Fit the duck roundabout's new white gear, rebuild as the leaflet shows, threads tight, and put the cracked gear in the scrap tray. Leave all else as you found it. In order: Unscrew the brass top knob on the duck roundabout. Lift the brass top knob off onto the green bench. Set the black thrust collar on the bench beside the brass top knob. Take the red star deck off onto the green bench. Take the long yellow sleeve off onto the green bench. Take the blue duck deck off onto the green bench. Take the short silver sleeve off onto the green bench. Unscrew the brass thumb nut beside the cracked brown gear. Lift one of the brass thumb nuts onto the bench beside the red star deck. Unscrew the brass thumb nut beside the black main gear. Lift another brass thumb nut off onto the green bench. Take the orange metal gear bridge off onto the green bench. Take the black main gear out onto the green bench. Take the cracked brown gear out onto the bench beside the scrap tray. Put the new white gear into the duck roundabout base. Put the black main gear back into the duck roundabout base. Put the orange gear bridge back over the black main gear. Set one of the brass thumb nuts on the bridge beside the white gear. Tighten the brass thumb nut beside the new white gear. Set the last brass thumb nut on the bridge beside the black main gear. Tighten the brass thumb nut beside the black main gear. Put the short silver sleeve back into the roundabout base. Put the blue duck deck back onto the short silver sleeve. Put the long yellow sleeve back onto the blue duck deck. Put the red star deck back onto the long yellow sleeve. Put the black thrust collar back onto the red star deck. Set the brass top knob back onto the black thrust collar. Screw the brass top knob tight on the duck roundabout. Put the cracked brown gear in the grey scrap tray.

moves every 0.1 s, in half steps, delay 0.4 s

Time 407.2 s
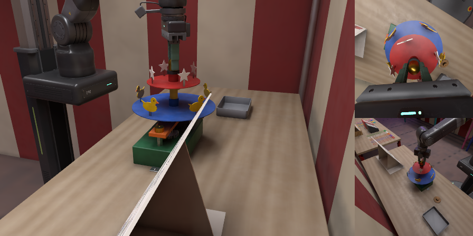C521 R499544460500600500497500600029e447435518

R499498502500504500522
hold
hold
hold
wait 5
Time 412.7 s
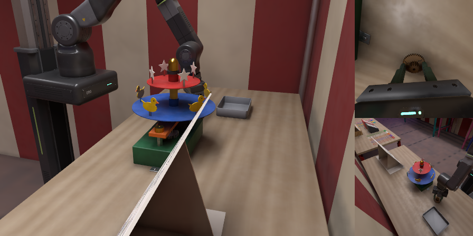C521 R520601516513599504474500597044e482458536

R498498499498500499467
hold
R497498500500500500500
R499494502
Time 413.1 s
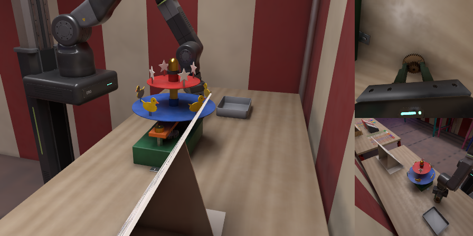C521 R520601516513599504475500597022e482458536

R500486500
R500472500
R503460502
R521450508500498500500
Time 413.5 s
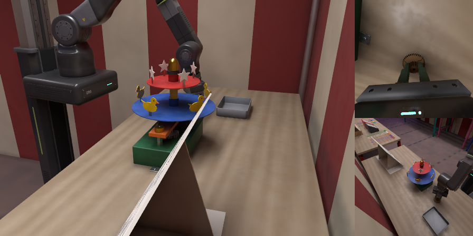C521 R520601516513599503475500597022e481458537

R544448515
R565454523
R580464530499502502500
R587478537499504504500
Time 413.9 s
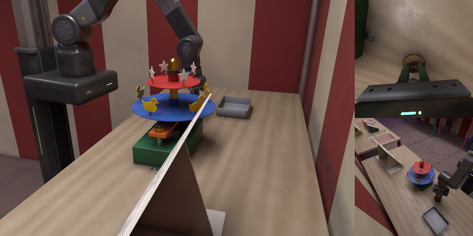C521 R522593517513599503474500597022e478453538

R589488541499506504500
R589492538
R583494532500500497500
R568494523502496494500
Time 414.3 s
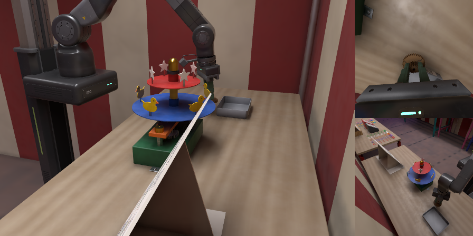C521 R538586523511599503475500597022e479454544

R548496513502496494500
R524496505
hold
hold
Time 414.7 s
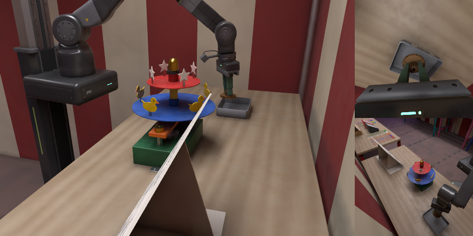C521 R555585530512599503476500597022e486461548

R498498499
R500502500
R503520502
R506540505
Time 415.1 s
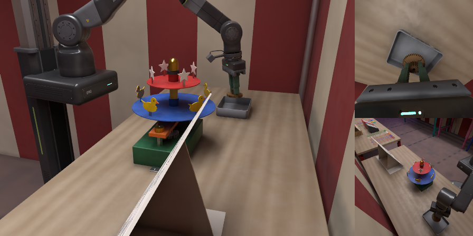C521 R559585531513599503475500597022e487462549

R505556504
R499556502
R497546500
R497532500
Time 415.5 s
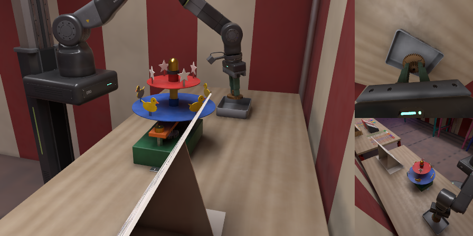C521 R560589531513599503475500597022e489466549

R498516499
hold
R498498499501500498500
hold
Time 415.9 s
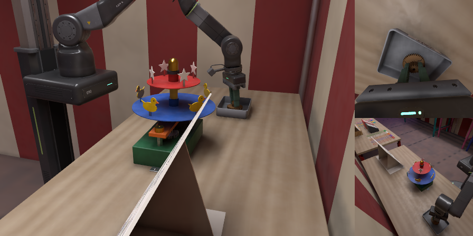C521 R560599531513599503475500597022e493472549

hold
R497498500500500500522
hold
hold
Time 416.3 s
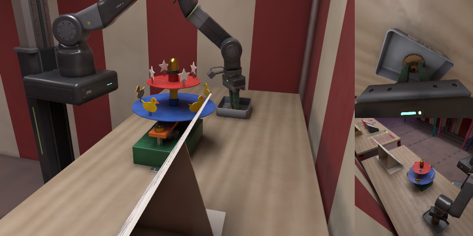C521 R560600531513599504475500597022e493473549

R498498499
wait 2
R498496499
R498480499
R497460500
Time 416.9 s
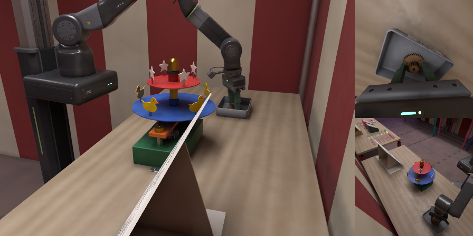C521 R560600531513599504475500597044e493473549

R496438499
R493424500500500500526
R482422501
R469426505
R462430507
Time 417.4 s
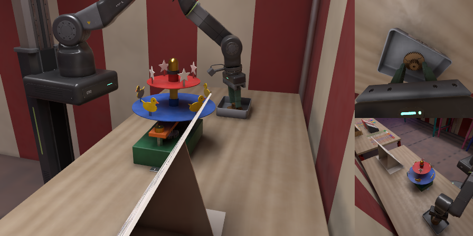C521 R560595531514599504475500597044e490468549

R462432507
R469446505
R478462503
R487480500
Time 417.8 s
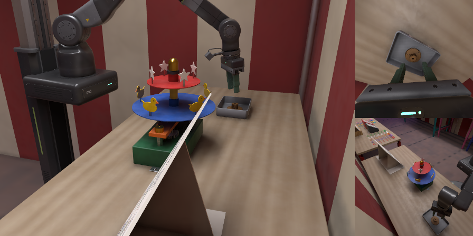C521 R556579532514599504475500597065e481456550

hold
hold
hold
hold
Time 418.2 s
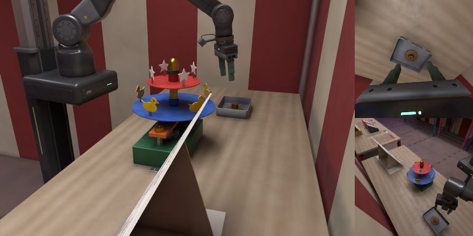C521 R550569533514599504475500597070e475449550

hold
hold
hold
hold
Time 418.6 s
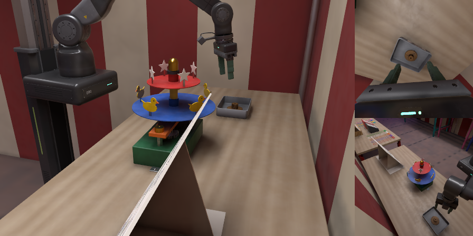C521 R550569533513599504475500597070e475449550

hold
hold
hold
hold
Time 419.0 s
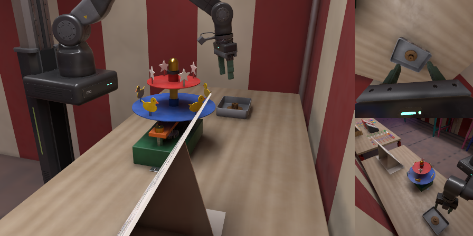C521 R550569533513599504475500597070e475449550

done
